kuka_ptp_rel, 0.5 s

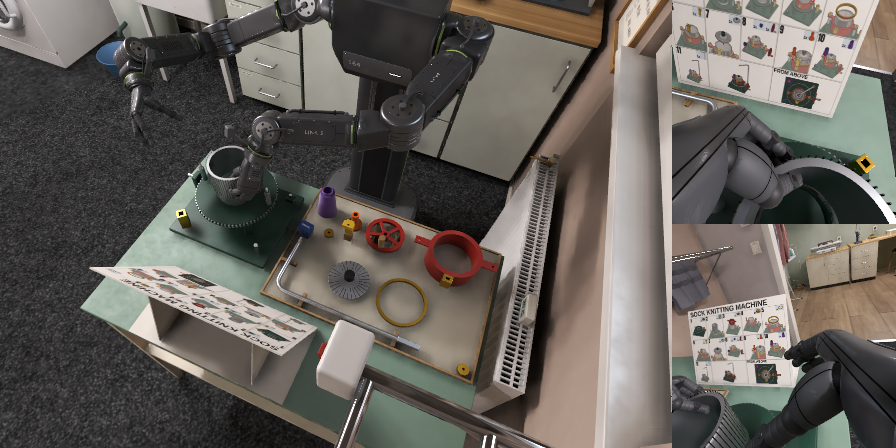R joints 18 59 7 85 103 -69 17, 532 -400 279, 8 82 -57, 100 -10 0, 81, tips 13 -10 103, 18 89 104, 3 90 105, -11 90 102, -24 88 86. L joints 83 -8 -95 67 56 -62 134, 564 -218 183, 4 -68 -73, -79 -48 39, 5, tips 13 -27 102, 18 -40 104, 1 -48 105, -10 -46 100, -23 -39 91. Torso joints 690. Base. Camera 1048 242 981, -52 -19 -83, -39 92 4

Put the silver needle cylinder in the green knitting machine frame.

L: PTP_REL {A1 -2.91, A2 0.02, A3 2.48, A4 0.35, A5 -4.91, A6 -1.65, A7 -0.50}
L: GRIP(0.1)
